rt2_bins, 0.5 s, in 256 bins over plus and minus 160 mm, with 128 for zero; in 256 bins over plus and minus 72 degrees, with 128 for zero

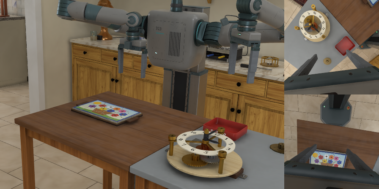R 378 -56 170, 1 0 -100, 9 100 0, 128. L 529 524 283, 0 0 -100, -67 -74 0, 125. Base. Camera 1874 923 607, -82 -50 -29, -53 85 4

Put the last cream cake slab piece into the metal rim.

0 128 127 128 128 128 128 0 128 128 128 128 128 128 5 128 128 128
